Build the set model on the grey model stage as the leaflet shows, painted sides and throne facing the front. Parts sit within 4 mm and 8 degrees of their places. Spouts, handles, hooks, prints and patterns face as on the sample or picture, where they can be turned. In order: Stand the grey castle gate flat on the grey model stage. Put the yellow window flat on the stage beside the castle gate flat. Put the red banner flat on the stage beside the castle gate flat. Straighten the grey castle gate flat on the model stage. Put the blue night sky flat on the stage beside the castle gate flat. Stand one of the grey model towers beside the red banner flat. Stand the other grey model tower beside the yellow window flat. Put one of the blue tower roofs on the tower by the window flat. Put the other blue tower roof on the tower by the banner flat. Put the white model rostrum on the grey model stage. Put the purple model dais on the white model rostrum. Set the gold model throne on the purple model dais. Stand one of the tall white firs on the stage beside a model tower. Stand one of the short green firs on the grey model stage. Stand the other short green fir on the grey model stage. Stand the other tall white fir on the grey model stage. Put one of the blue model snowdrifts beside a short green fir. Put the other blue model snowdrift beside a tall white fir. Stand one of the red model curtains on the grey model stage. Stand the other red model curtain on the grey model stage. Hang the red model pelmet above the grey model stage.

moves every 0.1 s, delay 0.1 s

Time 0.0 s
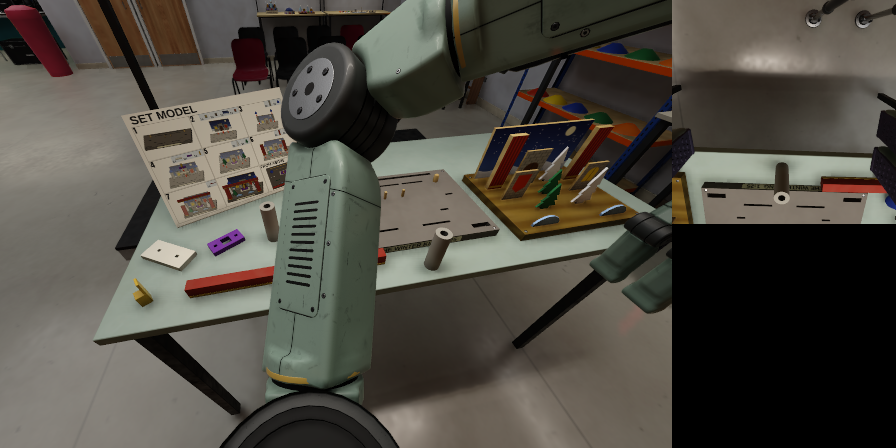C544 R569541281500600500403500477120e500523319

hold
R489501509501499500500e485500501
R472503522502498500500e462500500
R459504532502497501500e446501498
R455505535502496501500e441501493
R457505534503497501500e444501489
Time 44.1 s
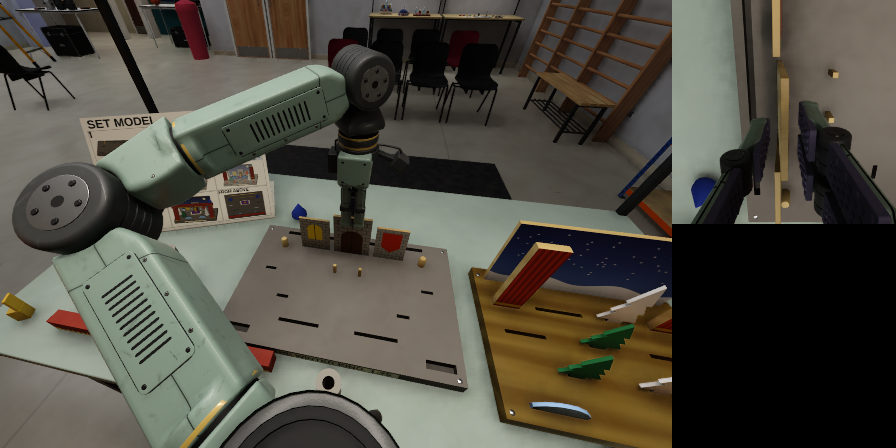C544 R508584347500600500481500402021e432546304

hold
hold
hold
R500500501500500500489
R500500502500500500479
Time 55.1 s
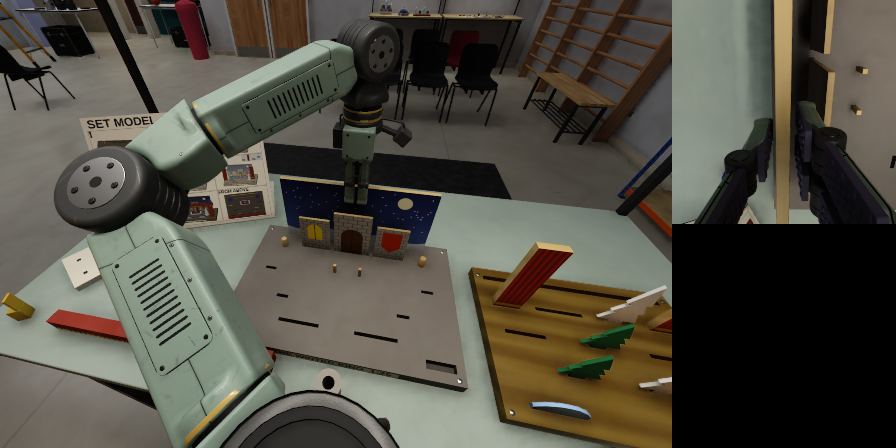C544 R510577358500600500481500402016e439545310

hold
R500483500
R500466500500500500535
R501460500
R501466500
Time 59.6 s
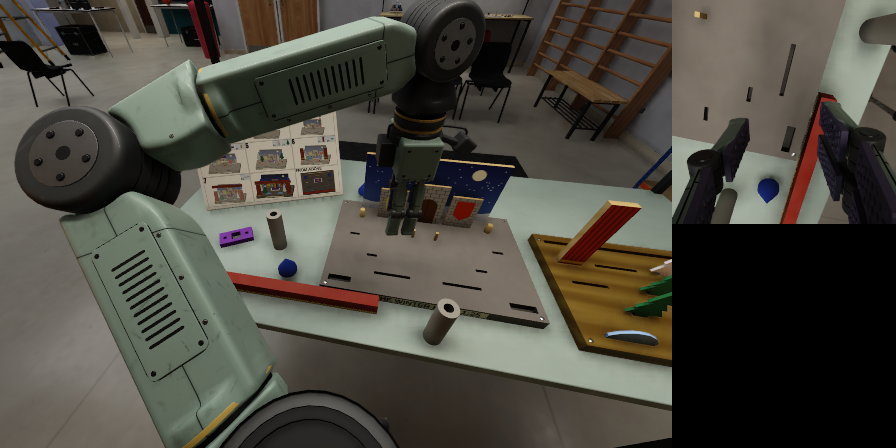C544 R526572331499600501506501400051e443533306

R530518452499487499500e518505517
R530518452499488499500e523504519
R526520458500489500500e525505520
R521520467500491500500e523511521
R512513481499494499500e515511514
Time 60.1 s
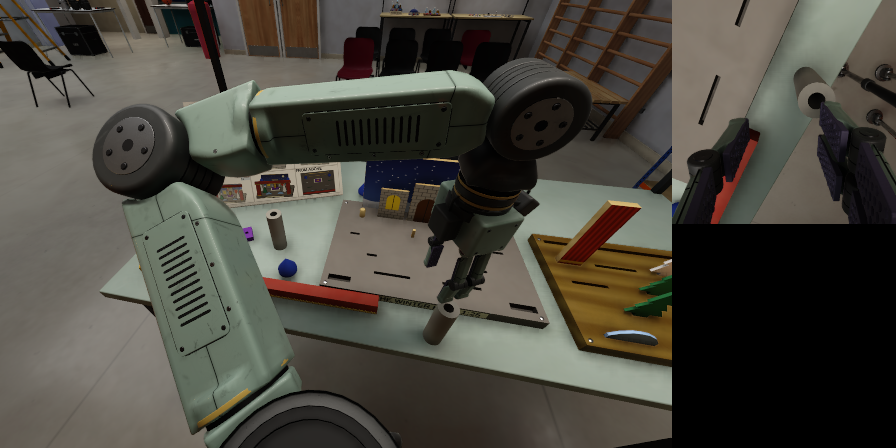C544 R541581307500600501527501404051e453535315

hold
hold
R500500501
hold
hold
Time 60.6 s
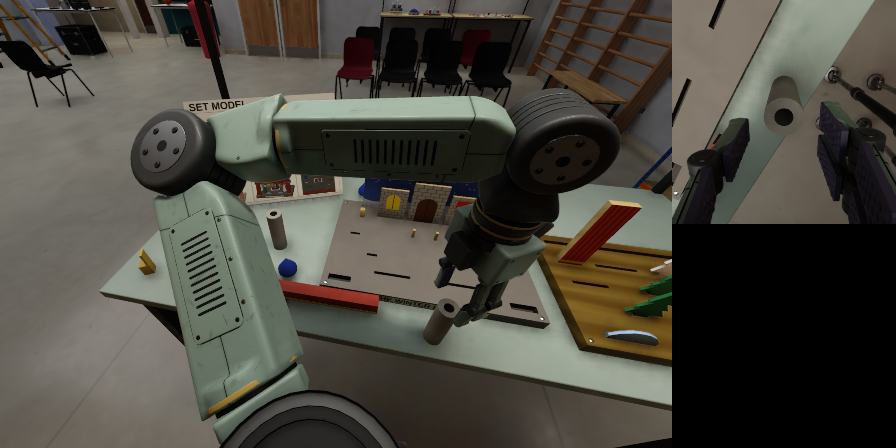C544 R544584302500600500532500405051e456538318

hold
R501500500
hold
hold
hold
R500514500
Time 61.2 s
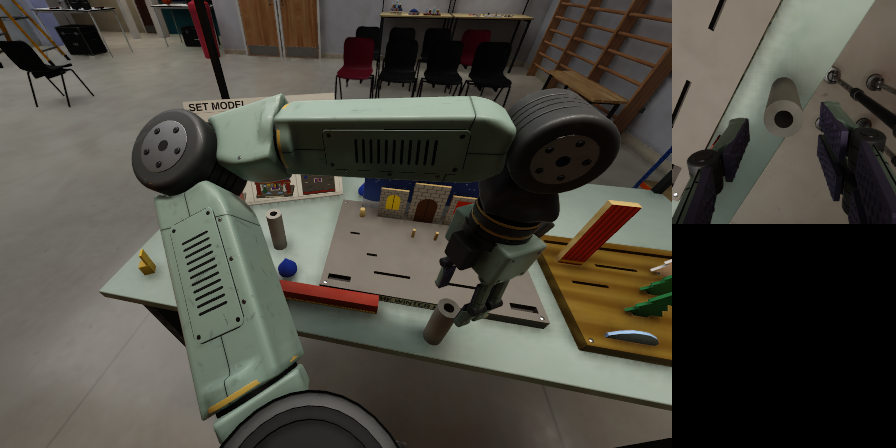C544 R544584302500600500532500405051e457538318

R500528500
R500534500
R500531500
R499520500
hold
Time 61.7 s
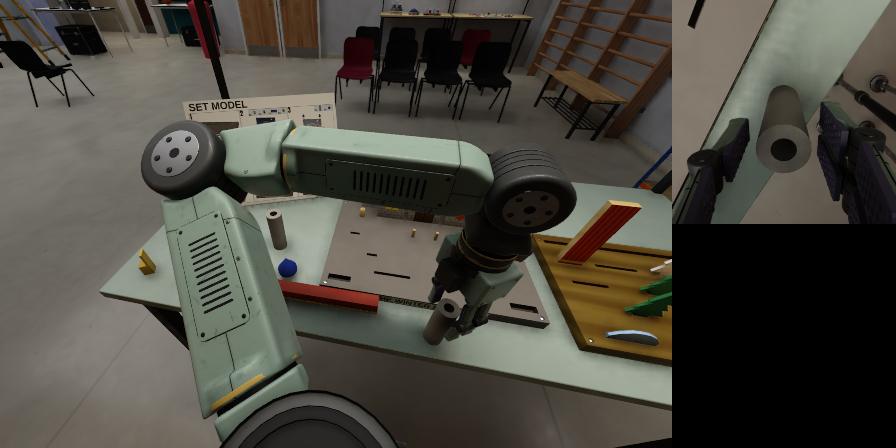C544 R544598302500600500532500405051e456542320

hold
hold
hold
R500500500500500500460
R500500500500500500460
R500500500500500500460
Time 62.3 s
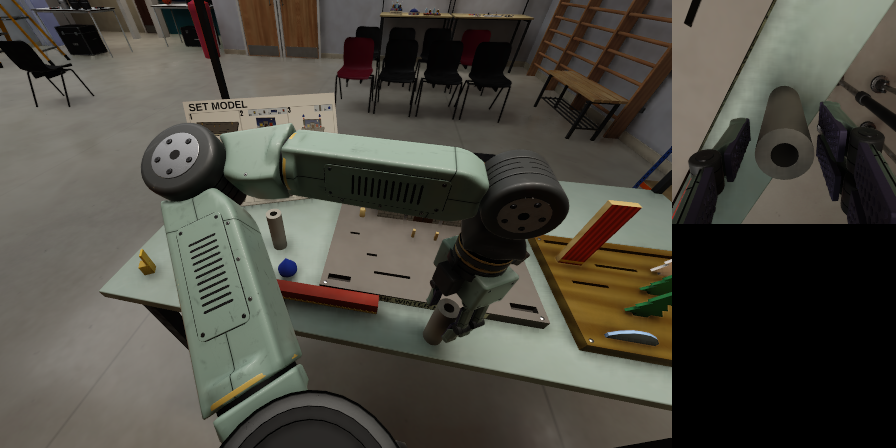C544 R544598302500600500532500405048e456543320

R500500500500500500460
R500500500500500500464
hold
hold
hold
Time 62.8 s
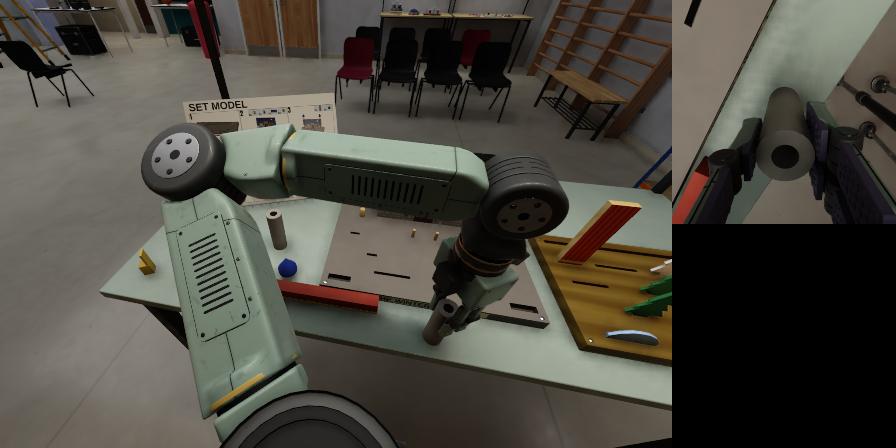C544 R544598302500600500532500405032e456543320

hold
hold
R507484508500498500500
R515469518500495500500
R524468530500492500500e523488505
R530478538500491500500e531503515
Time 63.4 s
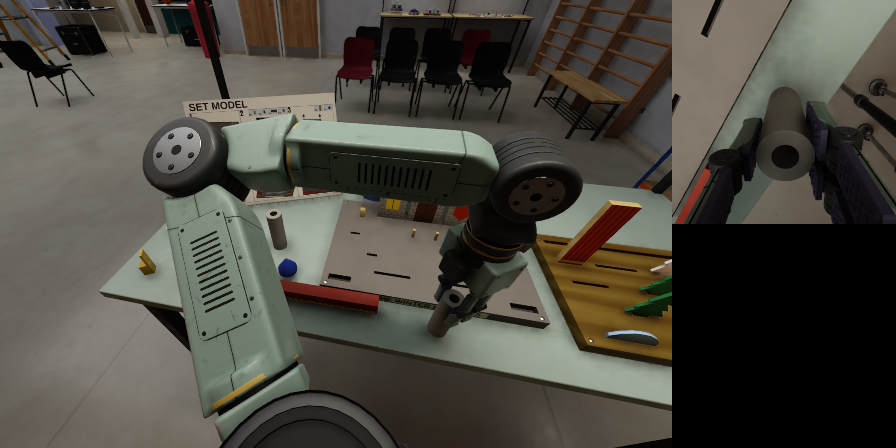C544 R547592305500600500535500406032e458540320

R534487544501490500500e536509518
R535492544501490500500
R536494544501490500500
R535494544501490500500
R536494546501490500500
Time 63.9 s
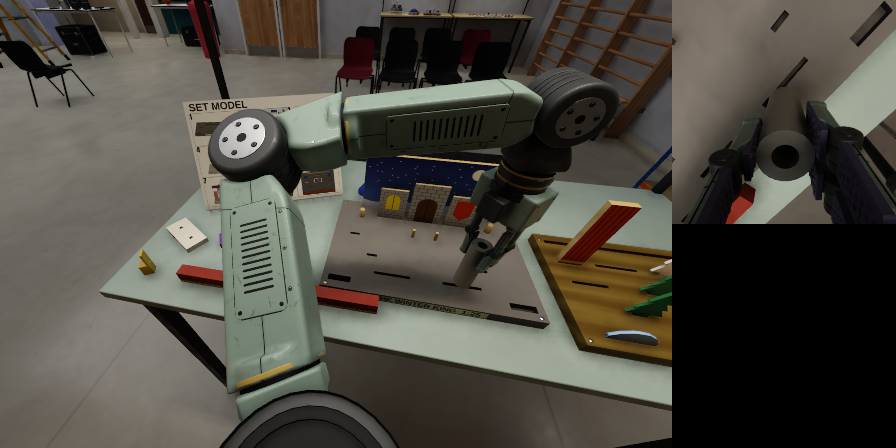C544 R564585326500600499551499414032e475541327

R536494546501490499500
R537494546502490499500
R536494545502490500500
R535494545502491500500
R534496543501491499500
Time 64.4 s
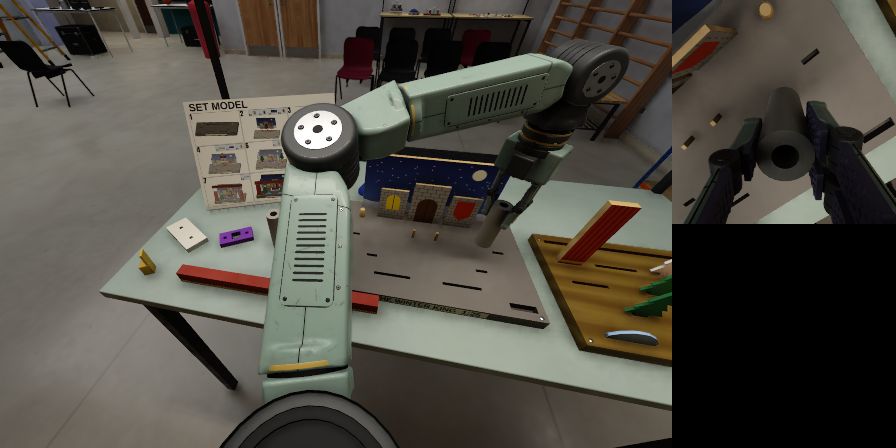C544 R582582350499600499565500424032e497540329

R528506536501491499500
R520516526501492500500
R511514515502495500500
R504506505
hold
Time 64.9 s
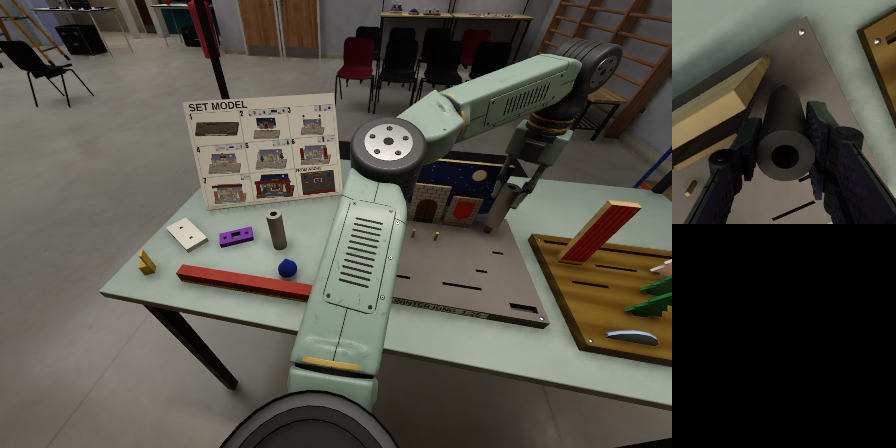C544 R595585365500600499575500434032e516544327

hold
R500503501
R501505501
R500506500
R500505500
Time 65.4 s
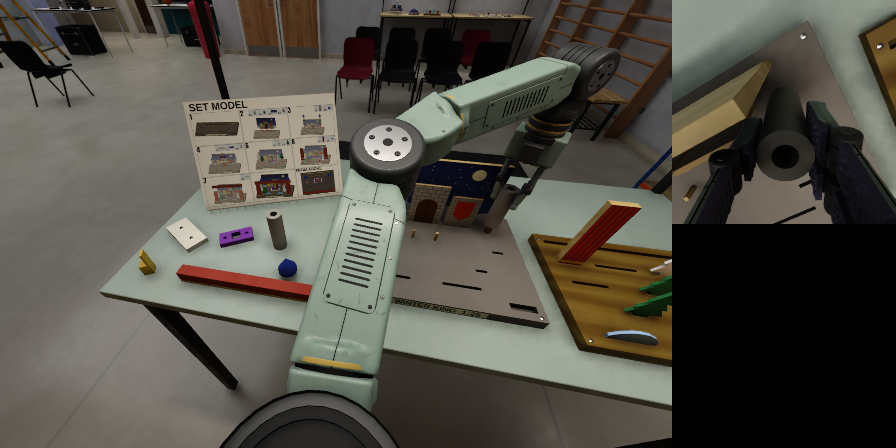C544 R595586366500600500575500434032e515544328

R500505500
R500505500
hold
R500501500
hold
